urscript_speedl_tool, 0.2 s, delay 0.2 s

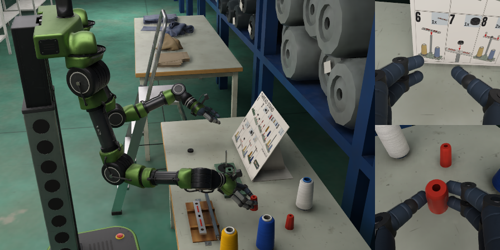R 230 973 1326, 81 56 -16, -19 0 -98, 22, tips 0 -20 145, 12 19 147, -12 19 147. L 131 913 1931, 82 57 5, 7 0 -100, 36, tips 0 27 146, 12 -26 146, -12 -26 147. Base. Camera 1802, -1 44 90, 100 2 0

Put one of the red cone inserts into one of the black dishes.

speedl(in_tool([0.047, -0.184, -0.106, 0.51, 0.02, -0.32]), a=5) # right
rq_move(241) # right
set_thumb([0.000, 0.000, 0.000]) # right
set_index([0.000, 0.000, 0.000]) # right
set_middle([0.000, 0.000, 0.000]) # right
speedl(in_tool([0.000, 0.000, 0.000, 0.00, 0.00, 0.00]), a=5) # left
rq_move(183) # left
set_thumb([0.000, 0.000, 0.000]) # left
set_index([0.000, 0.000, 0.000]) # left
set_middle([0.000, 0.000, 0.000]) # left
set_base([0.000, 0.000, 0.00])
